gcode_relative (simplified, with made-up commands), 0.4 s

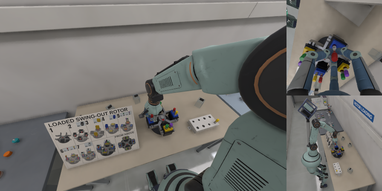R 334 54 163, 1 1 -100, 100 -1 1, 8, tips 0 -11 146, 11 6 146, -11 6 146. Base. Camera 51 188 683, 66 -18 -73, -27 -96 0

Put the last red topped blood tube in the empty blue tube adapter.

G91 G1 X0.1 Y0.0 Z-24.5 A0.0 B0.0 C0.0 S0.0
